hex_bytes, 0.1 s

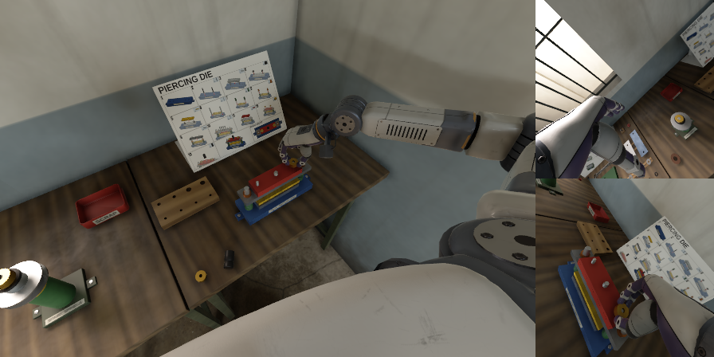R 76 524 455, -2 100 2, -91 -3 40, 19, tips 16 29 124, 24 62 125, 6 64 125, -10 42 56, -22 41 51. L -595 134 -3, 0 100 0, 41 0 -91, 96, tips 15 12 123, 21 -106 124, 4 -106 125, -13 -107 122, -28 -104 102. Base. Head -24 53. Camera 1514, 0 80 60, 100 0 0

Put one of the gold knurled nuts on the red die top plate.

8008008007FF7FC9DCF56800800800800800800800800800800800800800800800800800800800800800000800800800800800800800800800800800800800800800800800800800800
